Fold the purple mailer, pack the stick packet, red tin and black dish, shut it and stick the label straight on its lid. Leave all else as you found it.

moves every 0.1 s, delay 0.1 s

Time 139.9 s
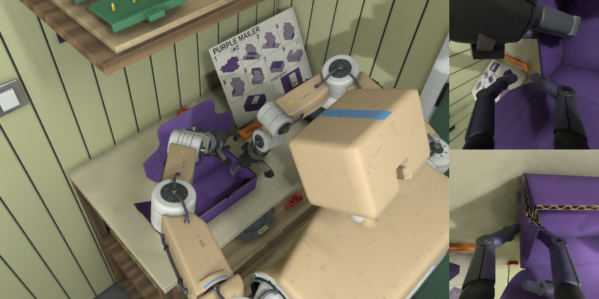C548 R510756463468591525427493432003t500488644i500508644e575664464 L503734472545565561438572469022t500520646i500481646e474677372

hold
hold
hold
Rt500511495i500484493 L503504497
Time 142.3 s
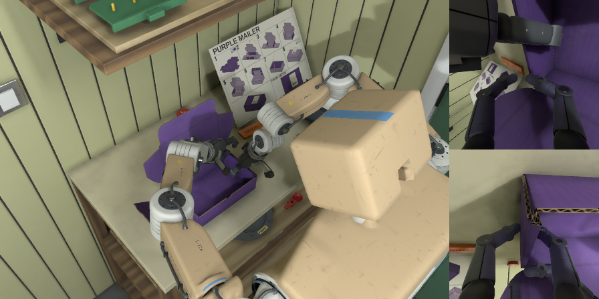C548 R510757463468591525427493432006t500487645i500510645e574664464 L502740470546563563438573471014t500511642i500481646e472682371

Lt500542506
R499499498 Lt500543506
Lt500544506
Lt500544506
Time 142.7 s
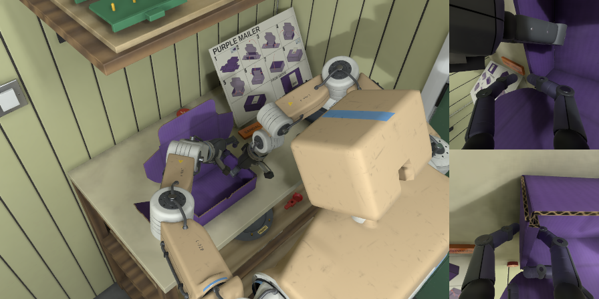C548 R510757462468591525427493432008t500485645i500510645e574665464 L503740470546563562438573471016t500513642i500481646e472682371

Rt500502499 Lt500544506
Rt500503499 L499516495
L498518495
hold
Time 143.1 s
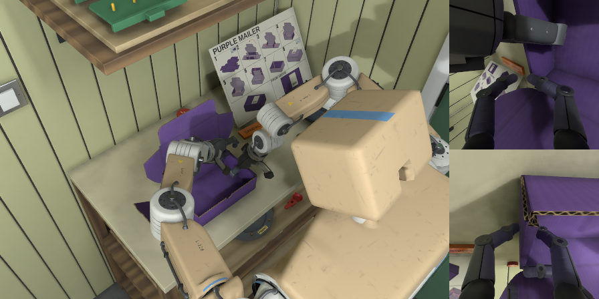C548 R510757462468591525427493432008t500485645i500510645e574665464 L503740470546563563438573471016t500513642i500481646e472682371

hold
Rt500504499 L499515495t500545506
L500511496
R500499500500500499500 L501506497
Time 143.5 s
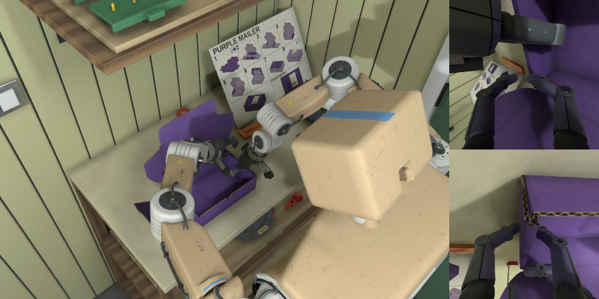C548 R510757462468591525427493432008t500486645i500510645e574665464 L503740470546563563438573471015t500513642i500481646e472682371

R500498500499500498500t500504499 L502500498
R500497499499500497500 L501495498
R500497499499500497500t500503499 L499490496t500537503e497490498
R500498499499500497500 L496485493t500530501e491486495
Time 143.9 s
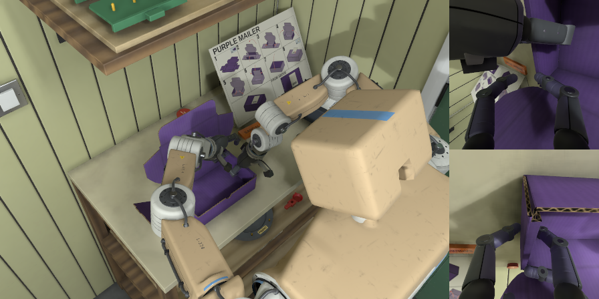C548 R510757463471593524427495432007t500488644i500511645e573664464 L503737470545565561438572469040t500537649i500481646e473680371

R500497499499501498500i500498499 L493475487t500484500
R501497499499501498500 L490475481t500469499
Rt500501499i500497499 L493483485t500471497
L498494492500500500500t500485497
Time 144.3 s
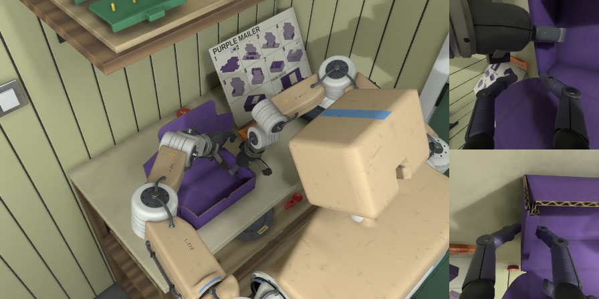C548 R510756463474594523426496433007t500488644i500512645e572664463 L500729466545565562438572469032t500530648i500481646e465673367

R501499499i500497499 L501498498
Rt500501499i500497499
Lt500499500
Rt500501500i500496499
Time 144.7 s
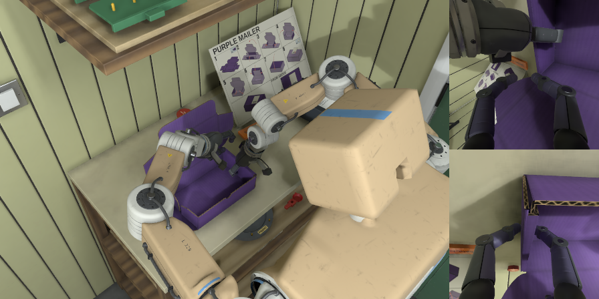C548 R510756463474594523426496433007t500487644i500511645e572664463 L500729465545565562438572469023t500520646i500481646e463672365

R500499498t500501500
R499500498
hold
R500499498
hold
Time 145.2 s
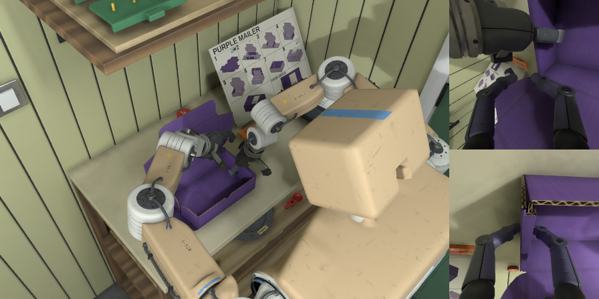C548 R510757463474594523426496433007t500487644i500510645e572664462 L500729465545565562438572469023t500520646i500481646e463672365

hold
R500498498t500499500i500499499
R500498498500500499500t500490501i500510500
R499498498501500498500t500488501i500513501
R499499498501501498500t500491501i500513501
R499499498501501498500t500497501i500507502
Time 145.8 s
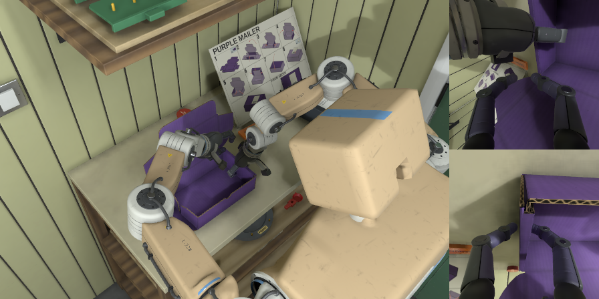C548 R509757462476594523426497433022t500478645i500517645e571664462 L500729465545565562438572469023t500520646i500481646e463672366

R499499498
R500498498500500499500t500501500
hold
hold
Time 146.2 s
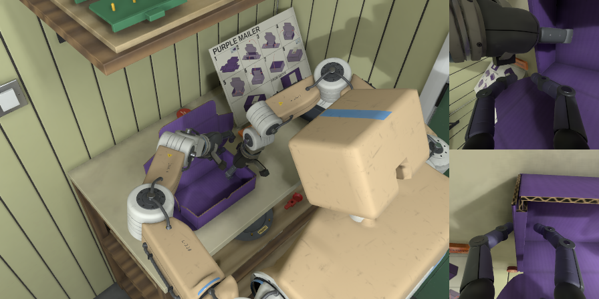C548 R509757462478595524425499433032t500475646i500524647e569664460 L500729465545565562438572469023t500520646i500481646e463673366

hold
R500499499t500488500i500512500 L493498488497499503500t500512500i500488500
R499500498t500486500i500514500 L485497477494498507500
R498500498500500499500i500511500 L477496468491497510500
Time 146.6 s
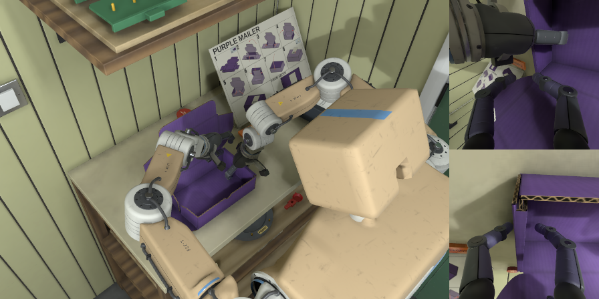C548 R509757462478595524425499433044t500469646i500530647e569664460 L498728462542568560436570467035t500526646i500475647e462671365

R498500498 L473495463490496512500
R499500498500501499500 L470495460490496511500
R499500498500501499500 L467495458491497510500
R497501498500500498500 L465494458493498507500
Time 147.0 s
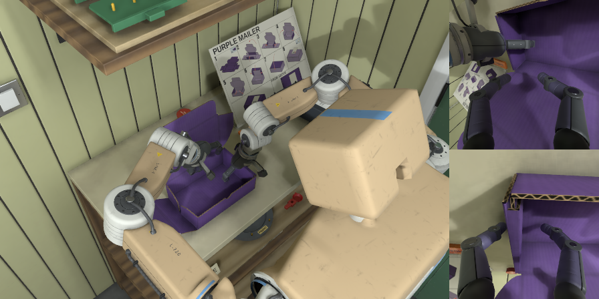C548 R508757462480595524425500434058t500462646i500537647e567664459 L486727447528580553429554455046t500532646i500469647e455663357

R497501498500500498500 L465494460495499504500e481488472
R497502498500501498500 L465492461495500501500e482488470
R497502498500501498500i500501500 L463490460495500499500e483490468
R497503498500500498500 L461490460496500499500e484493466
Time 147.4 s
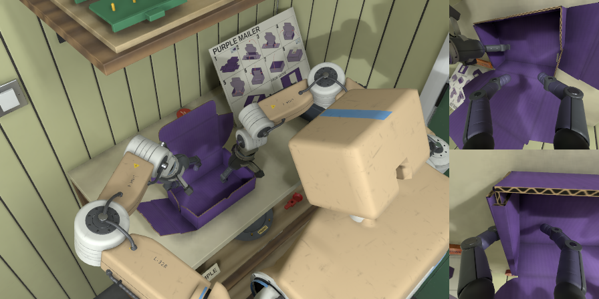C548 R506758461482596523424502435057t500462646i500535646e564665457 L471725430523585548427548450046t500532646i500469647e447657345

R497504498500500498500 L460492460496500498500e487495468
R498504498i500506501 L461495463496500498500
R499505499501501498500i500508502 L460501463497500498500
Ri500511503 L459513464499501497500
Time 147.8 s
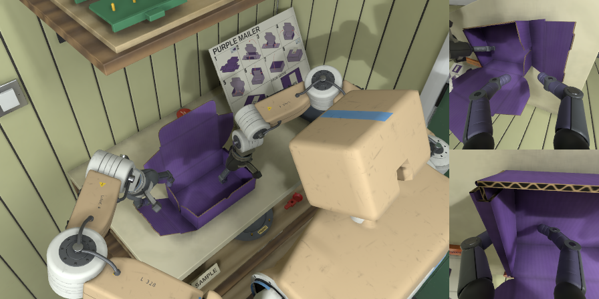C548 R505758460484596523425503434052t500462646i500530644e562665455 L454722414525586544429547448046t500532646i500469647e441655329

Ri500513503 L458524464500501496500
Ri500515504 L464531470500501496500
Ri500517504 L475533479500501497500
R501504501i500519504 L488534489
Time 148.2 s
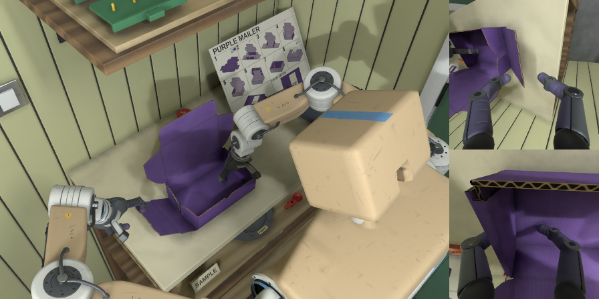C548 R505758460485596523424504435051t500462646i500530644e562666455 L438733400531585544431551449046t500532646i500469647e436661318

Ri500520504 L496535496
Ri500520503 L500531499
Ri500520503 L501526500e500511506
L502514500
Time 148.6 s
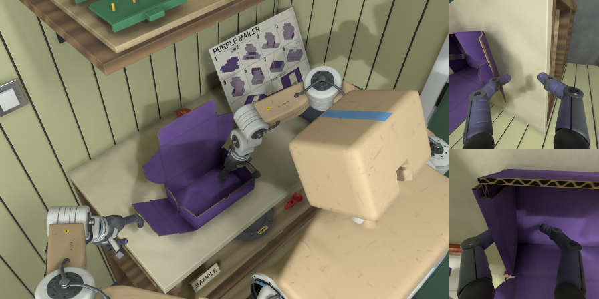C548 R504758461484596523424503435057t500462646i500536646e562665455 L435748398531585543431552449046t500532646i500469647e436669319

Ri500518502
L502499499
hold
Ri500512501
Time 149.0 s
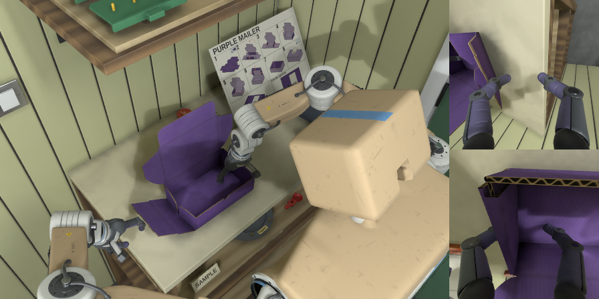C548 R504758461484596523424503435064t500462646i500542647e562665455 L435750398531585543431552449046t500532646i500469647e436670319

hold
Ri500508501 L502498501
Ri500506502 L502498502
Ri500504502
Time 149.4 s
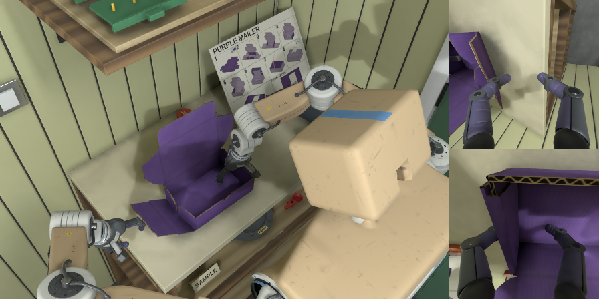C548 R504758461484596523424503435066t500462646i500545647e562665455 L436750399531585544431552449046t500532646i500469647e436670319

Ri500503502
Ri500502502
Ri500501502
Ri500500501
Ri500499501
Ri500498501
Ri500497501 L503497501
Ri500496502 L506491505
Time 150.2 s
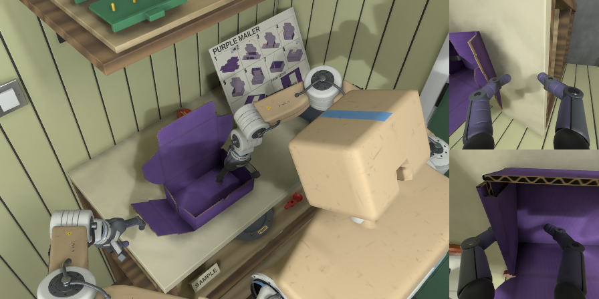C548 R504758460483596523424502435064t500462646i500543647e562665455 L436750399531585544431552449046t500532646i500469647e436670319

Ri500496502 L510484510
Ri500495502 L514481513
Ri500494501 L516481515
L518482516501501499500
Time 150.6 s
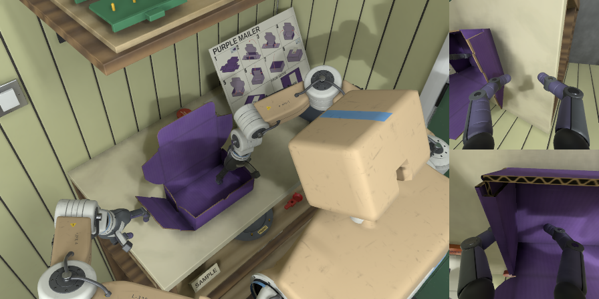C548 R504758460483596523424502435064t500462646i500542647e562665455 L439744403531585544431551449046t500532646i500469646e436668321

Ri500493501 L520481517502501498500
Ri500492501 L521484517502500498500
Ri500491501 L522488517502500498500
L523493518501501498500
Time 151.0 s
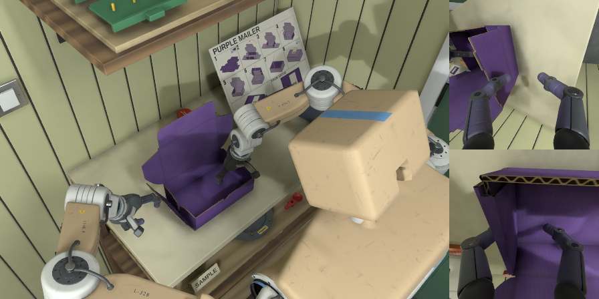C548 R504758460483596523424502435063t500462646i500542647e562665455 L447738410533583545432554451046t500532646i500469646e437665325

Ri500490500 L525496520501501498500
L526497521502500498500
Ri500489500 L525497520i500499500
L522498517501500499500
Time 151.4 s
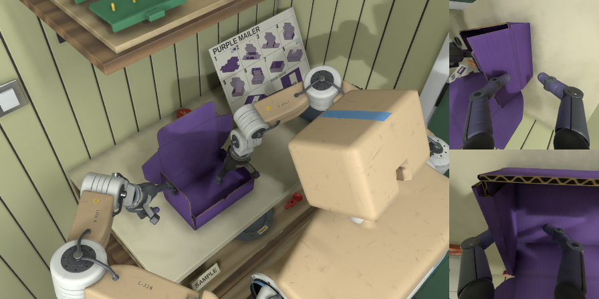C548 R503758460483596522424502435062t500462646i500541646e562665455 L457736419536581547433557452046t500532646i500469646e439666331

Ri500488500 L518500514502500499500
Ri500488501 L516506509502500498500
L514511505i500497501
Ri500494501 L512513504499500501500e503504510
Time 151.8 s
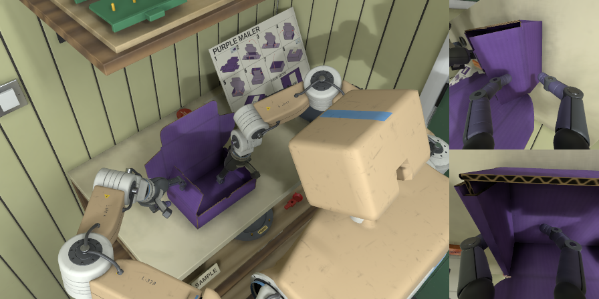C548 R504758460484596523424502435057t500460646i500534646e562665455 L464738424538579548435560453045t500532646i500471646e440669335

Ri500496501 L510512504497500504500i500496502
Rt500503500i500498501 L508510505494499507500i500497501
Rt500504500i500499501 L507508505492499509500
Ri500500502 L506506504491498510500
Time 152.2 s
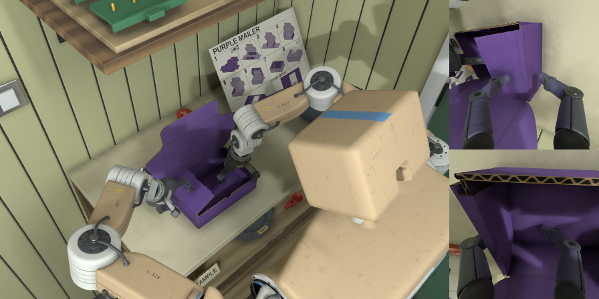C548 R504758460484596523424503435057t500459646i500533646e562665455 L467742426532584544431553450047t500532646i500469647e442669340

Rt500505500i500500502 L504505503491498511500
Ri500501502 L503505502491498511500
Ri500501502 L503505501492498510500
Ri500502502 L503504501493498509500i500500501
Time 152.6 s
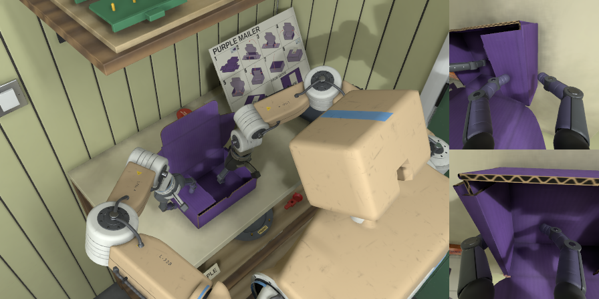C548 R504758460484596523424503435057t500461646i500534646e562665455 L468745427519592534427536443049t500532646i500467647e449665350

Rt500504500i500503502 L502503501494499507500i500501501
L501502501496499505500i500502500
Rt500504500i500504502
hold
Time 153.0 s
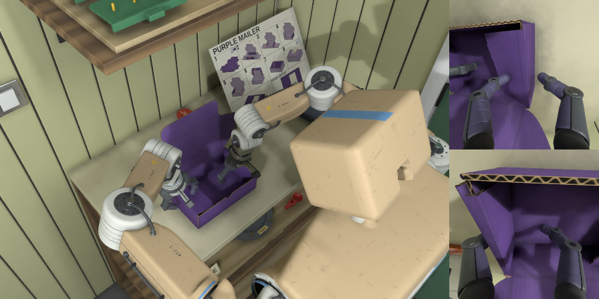C548 R504758460484596523424503435057t500462646i500535646e562665455 L469746428511595528425526439049t500532646i500467647e454663356

Ri500504502 L500499499500500500500i500503500
Rt500504499i500505502 L500500499t500493500i500501500
L499503498499500502500t500488500
Ri500506502 L498506498497500504500t500488500
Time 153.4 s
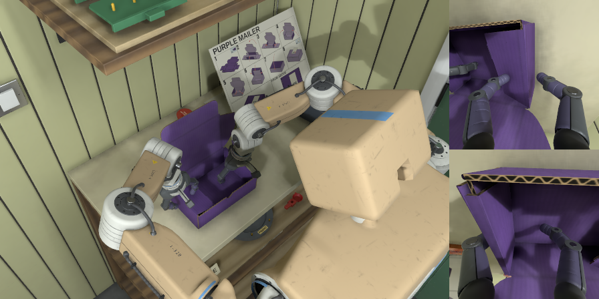C548 R504758460484596523424503435057t500462646i500536646e562665455 L468747427511595528425526439045t500528646i500466647e454663356

L498509498496499505500t500498499i500509498
Ri500506502 L498511498495499505500t500502499i500511498
Rt500503499i500507502 L498511497495499506500t500502499
L497510496495499506500
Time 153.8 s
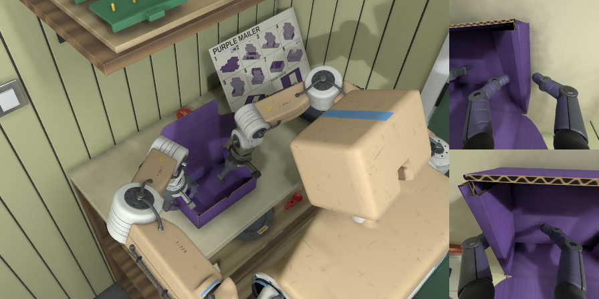C548 R505758461484596523424503435057t500463646i500536646e562665455 L468750427505597522424518438036t500523645i500470646e457664360

Rt500502500 L497510496495498506500
Ri500507503 L497509497495498506500t500497499i500508499
L498507497495499506500t500496499i500509499
Rt500502500i500508503 L498506496495499506500t500495499i500511498
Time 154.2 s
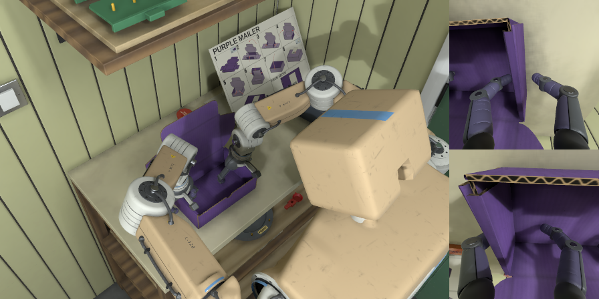C548 R505758461484596523424503435057t500463646i500536646e562665455 L467754426497599516424508435032t500521645i500472645e462665364

Rt500501500 L497505496496499505500t500496499i500513498
Ri500508502 L496505495497499504500t500497499i500514498
Ri500508502 Lt500497499i500515497
L495504494t500497499i500516497
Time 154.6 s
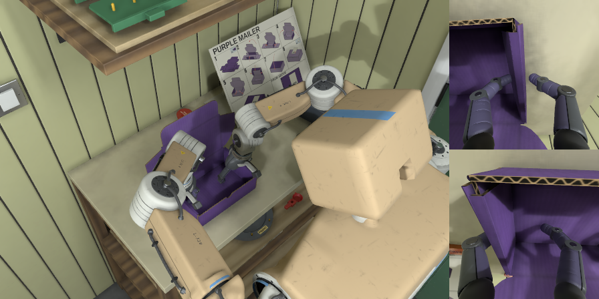C548 R505758461484596523424502435057t500463646i500537647e562665455 L467754426492599512424502435027t500516643i500473645e467665367

Ri500509502 Lt500497499i500517497
Rt500499500 L495503495t500497499i500518497
Ri500507502 L496502495i500518496
L496502495t500498499i500519496
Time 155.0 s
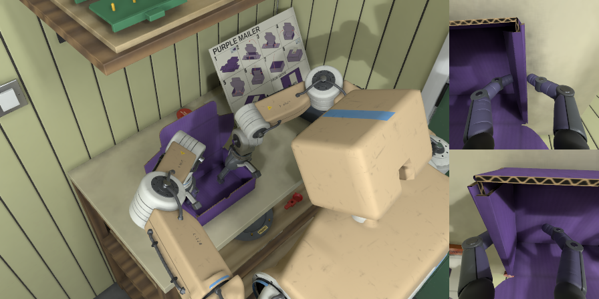C548 R504758461483596523424502435060t500463646i500540647e562665455 L466755426492599512424502435020t500512642i500476644e467665367

Rt500499500i500505502 Lt500495498i500521494
Lt500494498i500522493
Ri500504502 Lt500493498i500522493
Ri500503502 Lt500493497i500524492
L497501496t500492497i500525492
Ri500502502 L498499496t500491496i500526491
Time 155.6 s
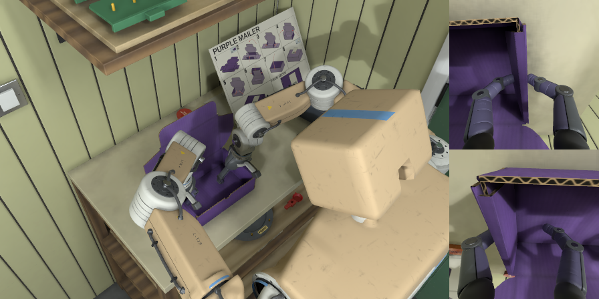C548 R504758460483596523424502435062t500462646i500540647e562665455 L466754426491599512424501435018t500511642i500477644e467665367

L499497497i500527490
Ri500501502 L500496497t500490495i500528489
L501494498t500488494i500528488
Ri500500501 Lt500484493i500531487
